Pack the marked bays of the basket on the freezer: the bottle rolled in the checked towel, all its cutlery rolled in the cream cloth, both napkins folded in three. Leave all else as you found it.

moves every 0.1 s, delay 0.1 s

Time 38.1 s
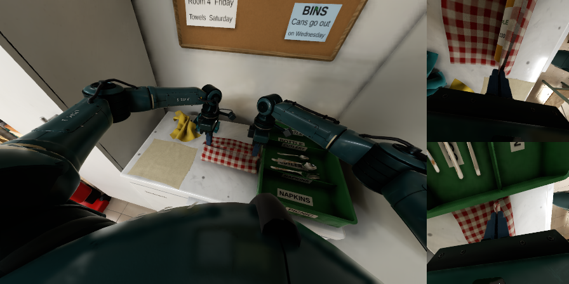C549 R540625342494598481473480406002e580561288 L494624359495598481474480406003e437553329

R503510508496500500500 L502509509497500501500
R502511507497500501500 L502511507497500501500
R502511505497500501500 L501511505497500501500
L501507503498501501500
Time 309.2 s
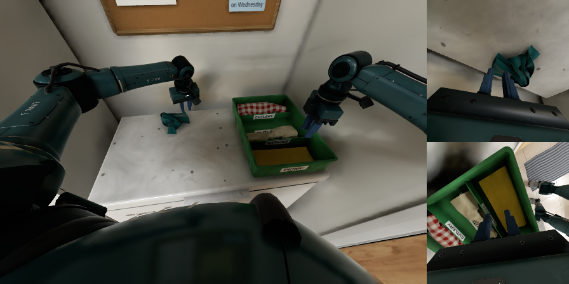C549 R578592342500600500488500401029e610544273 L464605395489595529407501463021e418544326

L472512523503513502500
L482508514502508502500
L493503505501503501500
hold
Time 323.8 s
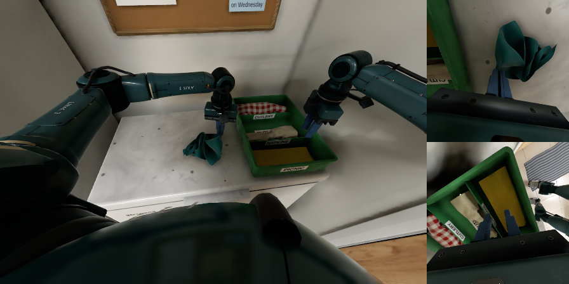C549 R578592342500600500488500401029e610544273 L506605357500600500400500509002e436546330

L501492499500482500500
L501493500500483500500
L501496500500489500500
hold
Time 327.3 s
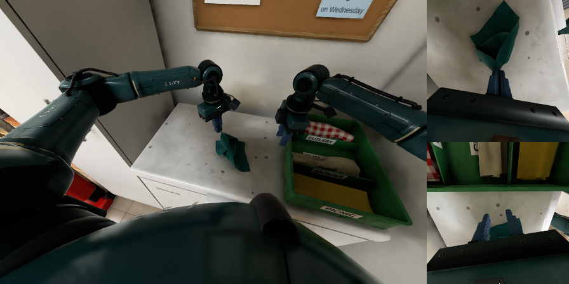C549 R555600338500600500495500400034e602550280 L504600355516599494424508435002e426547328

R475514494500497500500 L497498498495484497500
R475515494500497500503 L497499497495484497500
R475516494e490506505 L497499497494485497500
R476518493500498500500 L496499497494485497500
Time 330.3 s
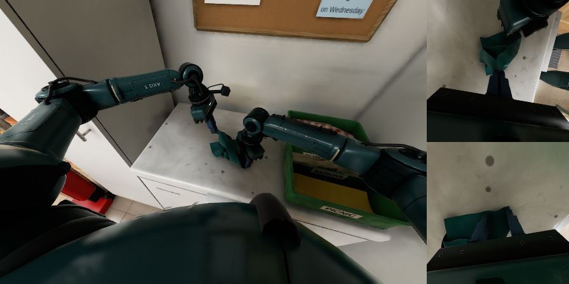C549 R530627334500600500536500407037e587562285 L500599352533594489471498404002e416550324

R500504500
L500500500
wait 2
R500504501500500500495
hold
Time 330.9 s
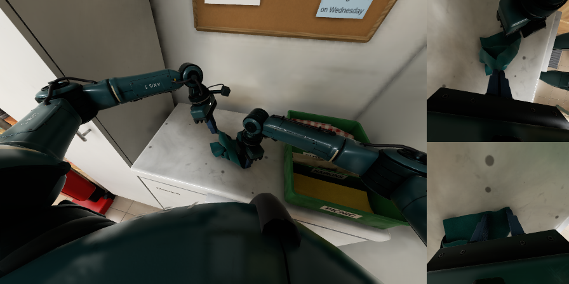C548 R530628334500600500536500407037e587562285 L500599352533594489471498404002e416550324

R499504502500500500490
R499504503
R499504503500500500496
R499503503
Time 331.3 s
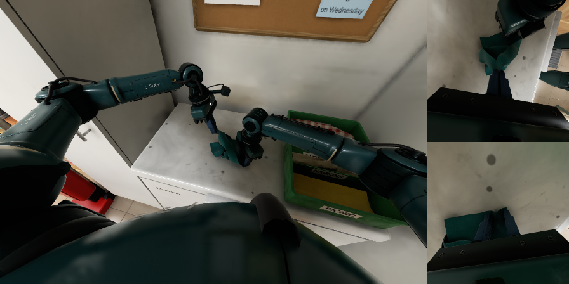C548 R529628335500600500536500407024e586562286 L500599352533594489471498404002e416550324

R500503503500500500495
R500504503
R500504502501500500496 L500500500
R499504502
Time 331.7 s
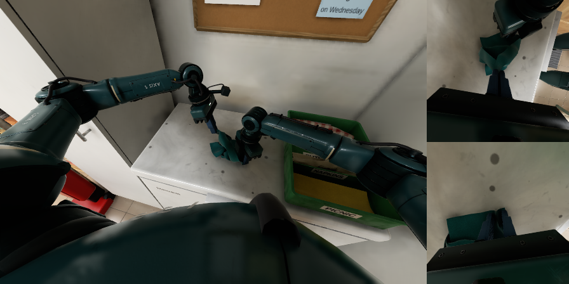C548 R529628336499600500536500407015e585562286 L500599352533594489472498404002e416550324

R499504503500500500495
R499504503
R499504503500501500495
R499503503500501500495
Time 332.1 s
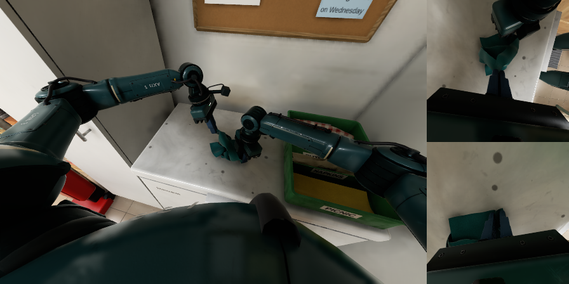C548 R528628337499600500536501407002e584562286 L500599352533594489471498404002e416550324

R500504502
hold
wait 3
R501504501500500499500
hold
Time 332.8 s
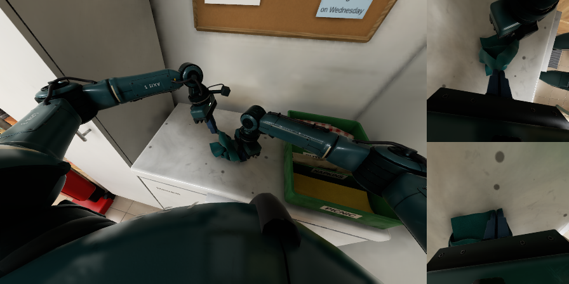C548 R528628338499600500536500407002e583562287 L500599352533594489472498404002e416550324

hold
hold
R508496499500504500500 L501498502501500502500
R515488499500508500500 L502496503502500504500
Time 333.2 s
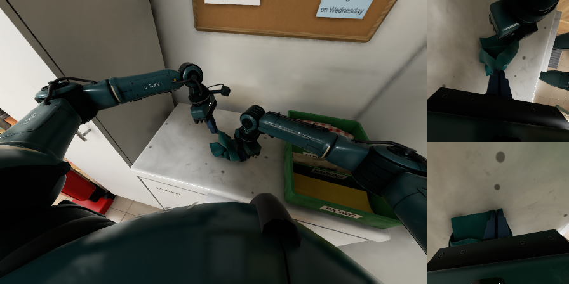C548 R528627338500600500536500407002e584562287 L500599352532594489472498404002e416550324

R518481500500510500500 L504494503502500505500
R516479500500510500500 L504493503502500505500
R515479500500510500500 L503493503502500505500
R516480500500509500500 L503492504502500505500
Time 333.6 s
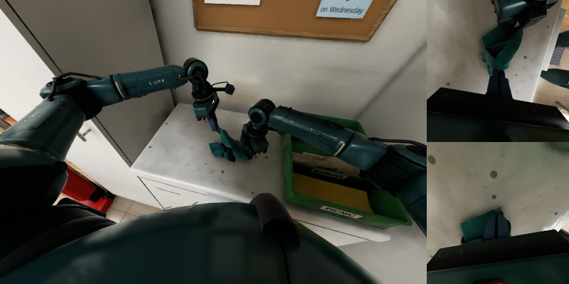C549 R535620337500600500522500402002e590559285 L501596353526596492472499404002e420547326

R514480501500509500500 L503492504502500505500
R514480502500509500500 L503492504502500504500
R513479503501508500500 L504492504502500504500
R513478504502507500500 L504491505503499504500
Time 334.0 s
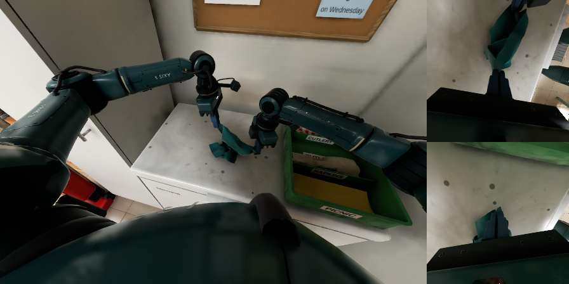C549 R542610338500600501508501400002e595555283 L503593355519598495472500404002e424545328

R512478504502507500500 L504490505504499504500
R512478504502507500500 L503490505504499503500
R511478505502507500500 L503490505503499503500
R511478505502507500500 L504489506503499504500
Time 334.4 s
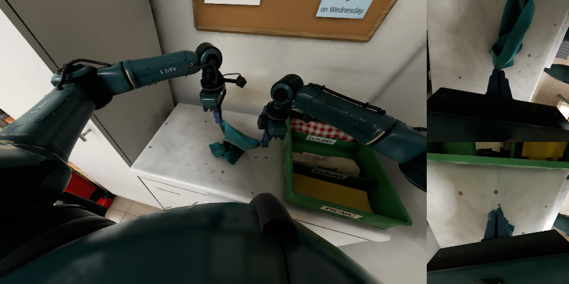C549 R547601340500600504498504400002e598551282 L504588357514599500473504404002e428542329

R511477506502506499500e505486499 L504488506504500504500
R511477506502506499500e505485499 L504488506504500504500
R510477506502507500500 L503488506503500503500
R510478506502507500500 L503487507503499504500
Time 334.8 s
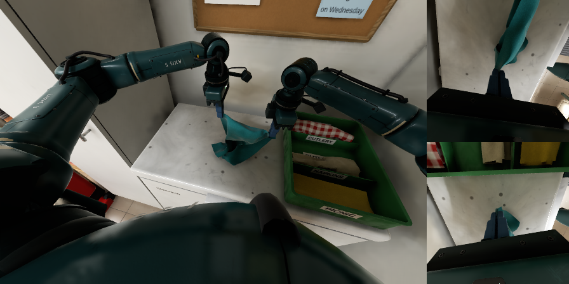C549 R551593342501600507490507401002e600545282 L506584359509600504473507404002e432538330

R509477508502507500500 L504486507504499504500
R508477507502506500500 L504486507504499503500
R507476508503505500500 L504485508503500502500
R508477508503504499500 L503485508503500501500
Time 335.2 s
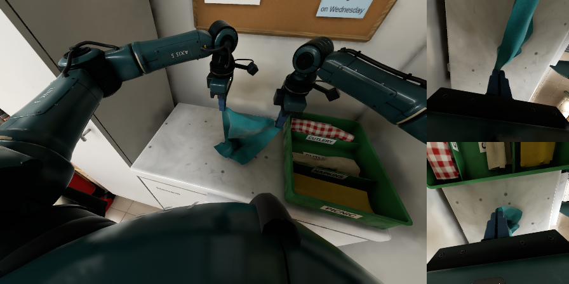C549 R555582346502599510480510403002e600541282 L507577363504599510474510404002e436534331

R508478508502503499500 L504484508503500500500
R507478508502502499500 L505483508503500500500
R506477509503501500500 L505481509503500500500
R506477509503501500500 L504480509
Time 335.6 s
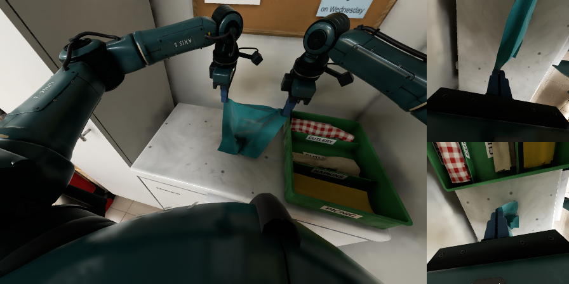C549 R557574349503599513477513404002e599536283 L509571366504599513474514405002e439530331

R506477509502501499500 L505479510502500499500
R506477509502501499500 L505479510503500499500
R506477510503501499500 L505478510503500499500
R506477510503501499500 L505477510503500499500
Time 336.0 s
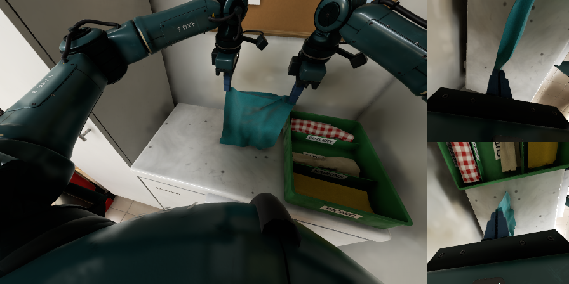C549 R560564353504599516475517405002e597531284 L511562370504598517474517405002e443526331

R505477510503501499500 L504477511503500499500
R504479510502501500500e494484501 L504478511
R503486507501501500500e495488501 L503485507502500500500
L502494502501500500500
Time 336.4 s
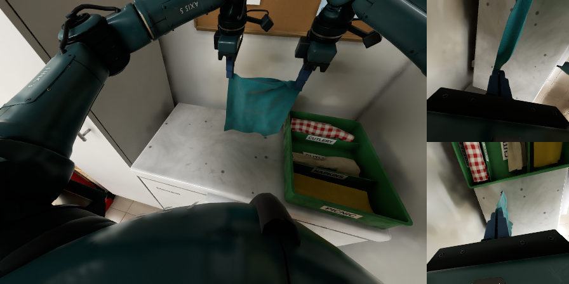C549 R562555357505598520474520406002e595525285 L513553374506598520474521406002e446521330

L500500500
hold
hold
hold
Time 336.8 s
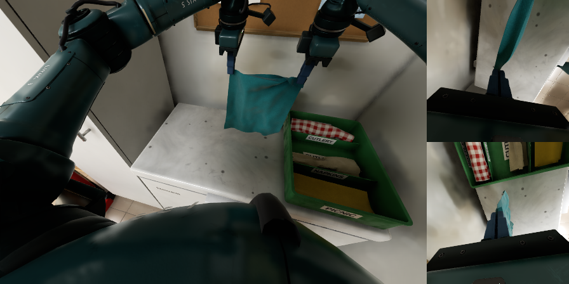C549 R562554358505598520474520406002e595525285 L513552374506598520474521406002e446521330

hold
hold
hold
hold
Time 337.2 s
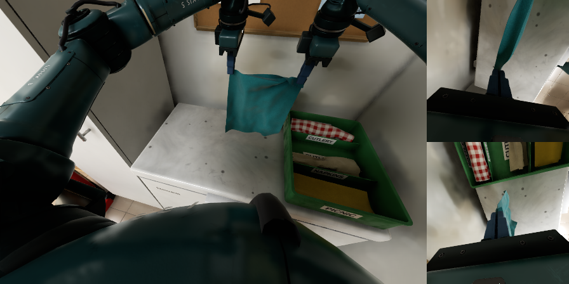C549 R562554358505598520474520406002e595525285 L513552374506598520474521406002e446521330

hold
hold
hold
hold
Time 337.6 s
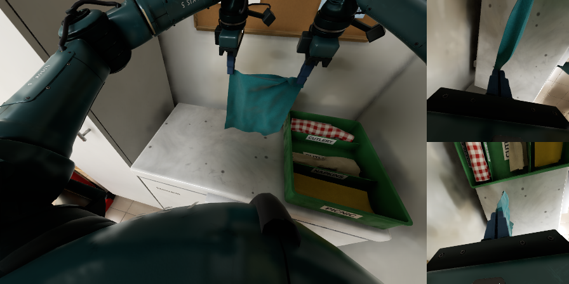C549 R562554358505598520474520406002e595525285 L513552374506598520474521406002e446521330

hold
hold
hold
hold
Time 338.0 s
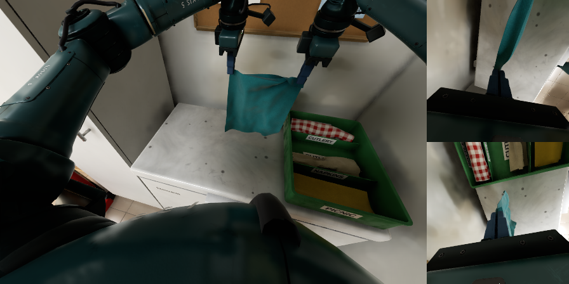C549 R562554358505598520474520406002e595525285 L513552374506598520474521406002e446521330

hold
hold
hold
hold
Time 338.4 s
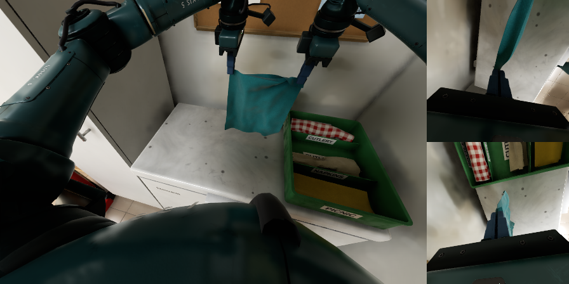C549 R562554358505598520474520406002e595525285 L513552374506598520474521406002e446521330

hold
hold
hold
hold
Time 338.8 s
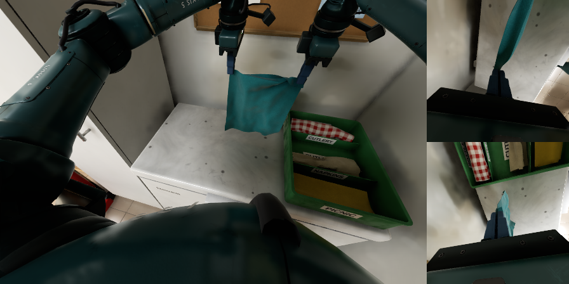C549 R562554358505598520474520406002e595525285 L513552374506598520474521406002e446521330

hold
R497500487501500500500 L496500488
R493500475 L492500475
R492500469501500500500e521497485 L490500468
R492500469501500500500e519492485 L490500469501500500500
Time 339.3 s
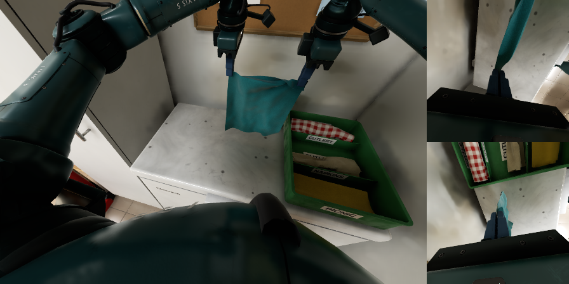C548 R560554350505598521474522406002e600526281 L510552366506598521474522406002e440522330

R492500470 L490501471
R492501471501500500500e513497489 L491502472
R492501472e513492487 L491502472500500500500
R493501473e511491488 L492501473
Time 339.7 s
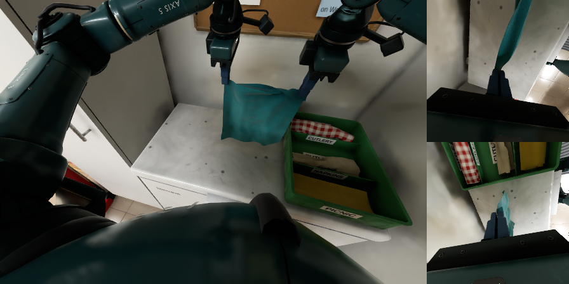C549 R557555337506597523474523406002e607523275 L506553354506597522474523406002e433523329

R493501474500501499500 L492501474
R493501475 L493501475500500500500e488498497
R494501477501500500500 L493502476e489497497
R494501477 L493502477500500500500
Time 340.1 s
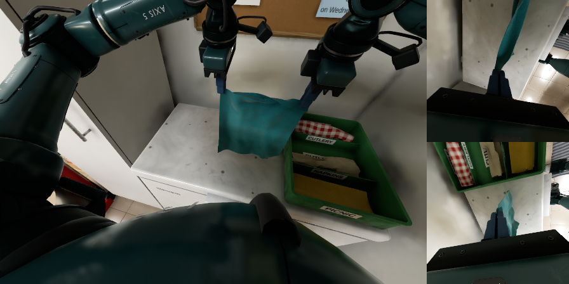C549 R554555327507597523474524407002e610522272 L503554343506597523474524406002e428522328

R494502477 L493502477
R493502477500500500500e505493492 L493502477
R493502477e505487490 L493502477500500500500
R493502477e504490492 L493502476
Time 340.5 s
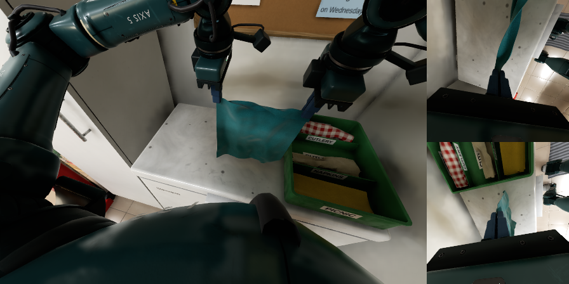C549 R552556318507597524474525407002e613520268 L501555335506597523474524406002e425522327

R493503477e504496494 L493503476
R493504477 L494504477
R494504478 L494504479
R494505480 L494504480
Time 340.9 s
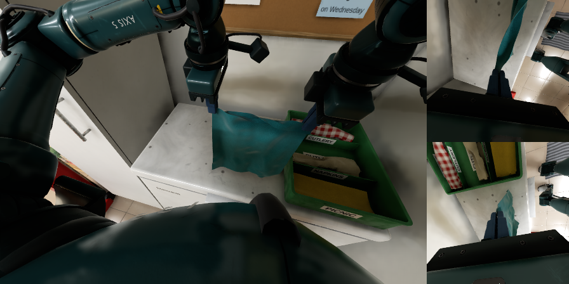C549 R549557307507597524474525407002e614518266 L498556324506597524474524407002e423522326

R495505483 L495505482
R495506486 L496505485
R497507489 L497506489
R498507493 L498506492
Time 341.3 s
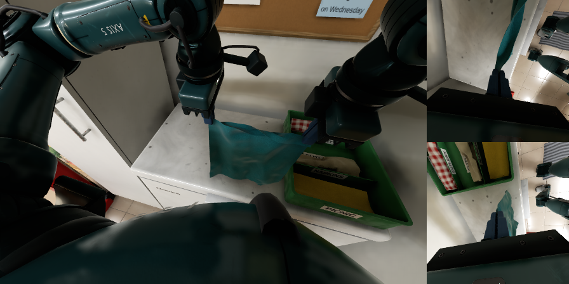C549 R547559301507597524474525407002e615519266 L496558318506597524474524407002e423522326

R499504496 L499504496
hold
hold
hold
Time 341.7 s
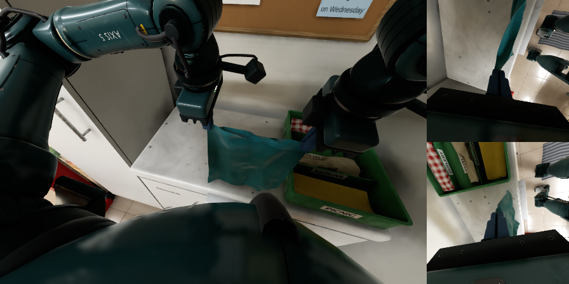C549 R547561300507597524474525407002e615519266 L496559317506597523474524407002e423522326

hold
R500505502 L501505502
R501511504 L501511504499500500500
R502516507499500500500 L502516507
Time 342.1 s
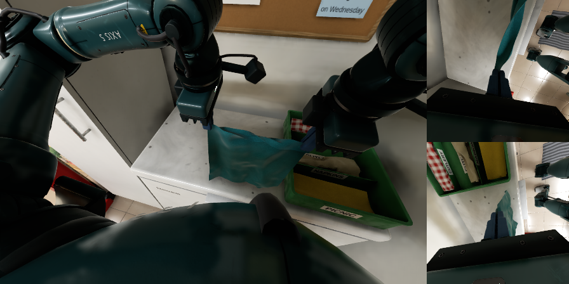C548 R547563301506597523474524407002e615521266 L496561318506597523474524406002e423524327

R503517510 L502517510499500500500
R504518512499500500500 L503518511
R504517514499500501500 L504518512499500500500
R505517516499500501500 L505517515
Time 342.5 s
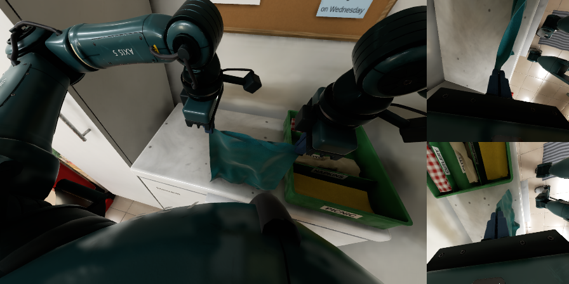C549 R548570305506597522474523406002e615525267 L497569322506598521474522406002e422528327

R505517518499500500500 L505517518499500500500
R506517519499500500500 L505517519499500500500e500507501
R506516520499500500500 L505517520499500501500
R506516521499500500500 L506517521499500500500
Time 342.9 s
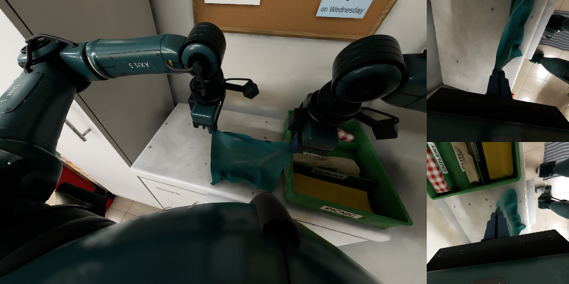C549 R550577312506598520474521406002e615530268 L499576329505598520474521406002e423533328

R506518520499500500500 L506518521499500500500
R506517520499500501500 L506517520499500500500
R506517519 L506517519
R506517519 L506517518
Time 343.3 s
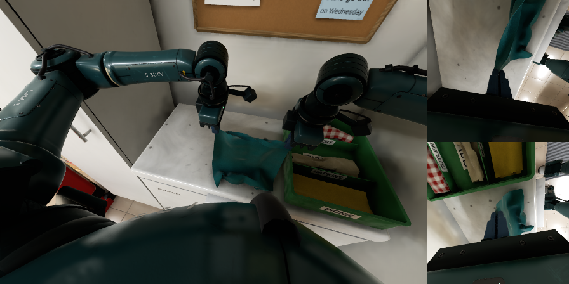C549 R553585321505598518473519406002e614534270 L502583337505598518474519405002e425537328

R505517519500500500500 L505517518500500500500
R505517519 L505517519
R505517518 L505518519
R505518518499500500500 L505518518500500500500
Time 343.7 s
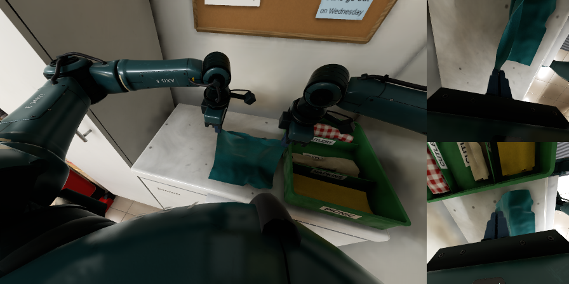C549 R555592328505598518473519405002e612538272 L504590345505598518474518405002e427540329

R505518518 L505518518
R506518518 L505518518499500500500
R506517518 L505518518
R505518519 L505519518
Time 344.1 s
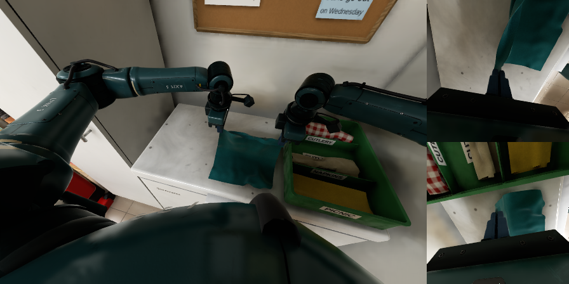C549 R557600337505598517473518405002e609542275 L506599354504599516474517405002e430544330

R505519519 L505519519502500499500
R505519519501500500500e492506507 L506519519
R506519519502500499500 L506519519
R506518519 L506518519501500500500
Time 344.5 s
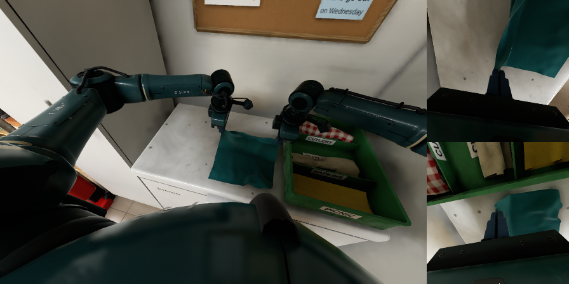C549 R559607344505598518473519405002e605544278 L508605361505598518474518405002e434547330

R506518518 L505518518502500500500
R505517518502500500500 L505518517502500499500
R505517517 L504517517502500499500
R504516516502500500500 L504516517502500499500
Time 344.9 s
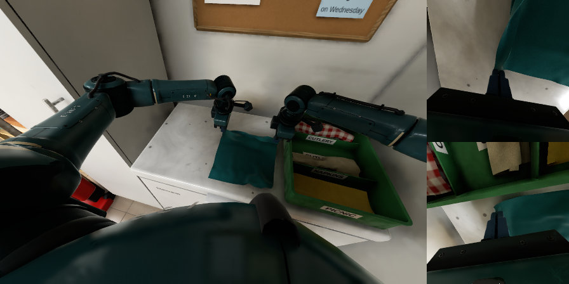C549 R561614352505598520474521406002e601548280 L510613368505598519474520406002e439550330

R505515516503500499500 L505515516503500499500
R504514515504500499500 L505514515504500499500
R504512513 L504513512
R502512508499500500500 L502512508499500500500
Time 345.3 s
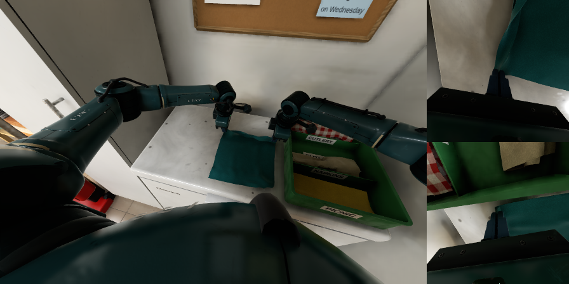C549 R563620358506597524474525407002e598551282 L512619375506597523474524407002e443553330

R501511503496500501500 L500511503496500501500
R500510499493500502500 L500510500493500502500
R499509498490500503500 L500509498491500503500
R499508498487500504500 L500508498487500504500
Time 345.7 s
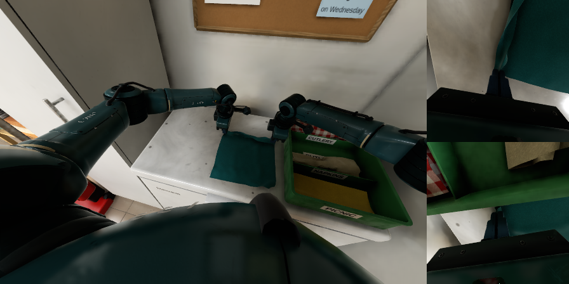C549 R563624359505598517473517405002e593554285 L512623376504599516474517405002e448555329

R499506498485500504500 L499506499485500504500
R499503498490500503500 L499503499490500503500
R500501499496500501500
hold
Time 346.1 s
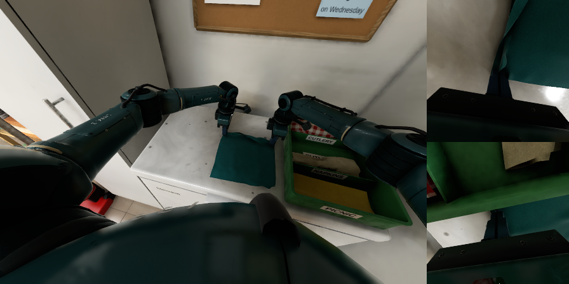C549 R563626359500600501473501404002e585555288 L512625375500600500473500404002e455556329

R500500500
hold
L500501500
hold
L500502500
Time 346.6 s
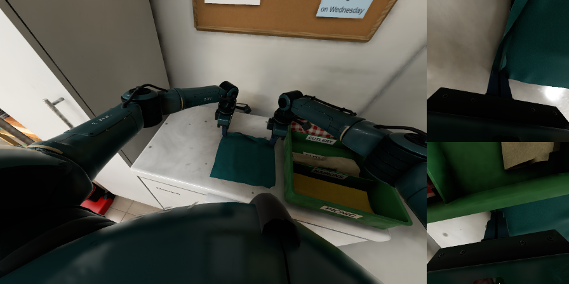C549 R563626359500600501473501404002e585555288 L512625375500600500473500404002e455556329

hold
hold
hold
L500501501499500500506
hold
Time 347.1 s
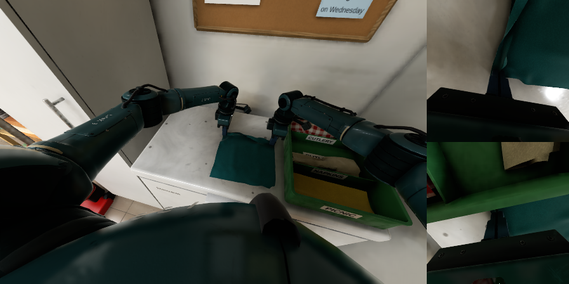C548 R563626359500600501473501404002e585555288 L512625376500600500473500404006e455556329

L501501501500500500508
L501502503
L501502504500500500507
L501501505
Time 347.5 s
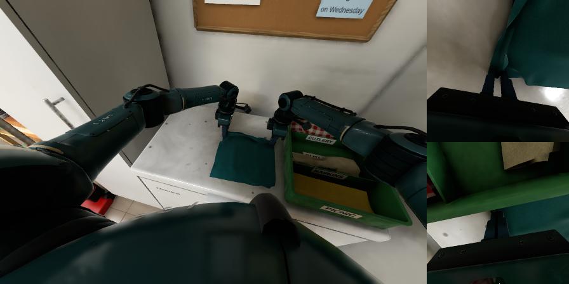C548 R563626359500600501473501404002e585555288 L513625377500600500473500404021e457556329

L501501504500500500507
L501502505
L501502504500500500507
L501502505
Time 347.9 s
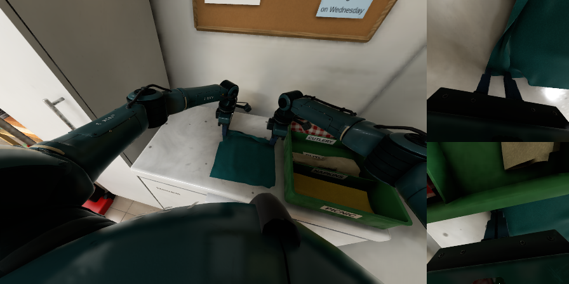C548 R563626359500600501473501404002e585555288 L513625378500600500473500404035e459556328

L500501505500500501507
L500502505
L501502504
L501502503
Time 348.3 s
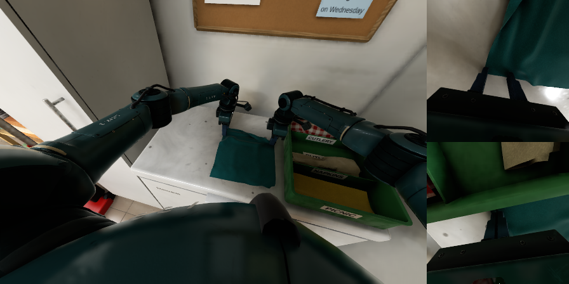C548 R563626359500600501473501404002e585555288 L513625380500600500473500404042e462556328

L501501503
hold
hold
hold
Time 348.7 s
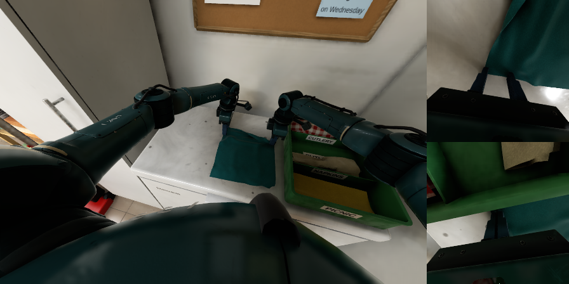C549 R563626359500600501473501404002e585555288 L514625381500600500473500404042e463556327

R500498501501500500500
R501495502503500499512
R502494504505500498500
R502495505506500498521
R502498508507500498500
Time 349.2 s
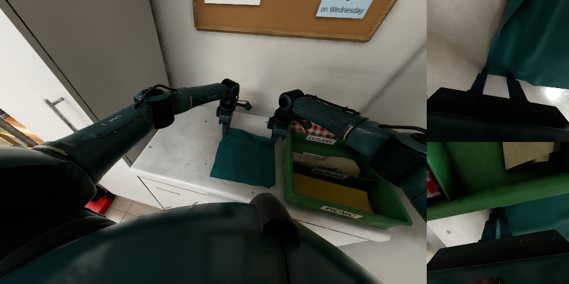C548 R564625360502600506473506404018e588554287 L514625381500600500473500404042e463556327

R503500511507500499515e504496498
R504502514
R505502516
R504503517
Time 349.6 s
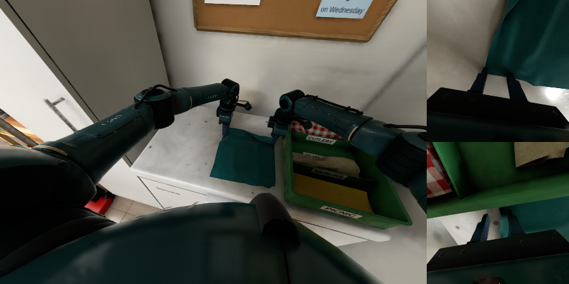C548 R565625366503599513473513405038e586553288 L514625381500600500473500404042e463556327

R504503517
R504502516
R504502514
R503501513
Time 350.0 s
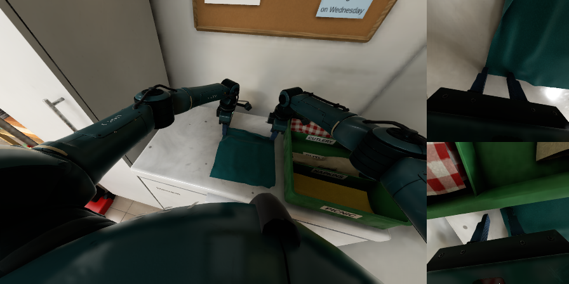C549 R567625372503599513473513405038e574554292 L514625381500600500473500404042e463556327

R502501509
R501500504e471499506
hold
hold
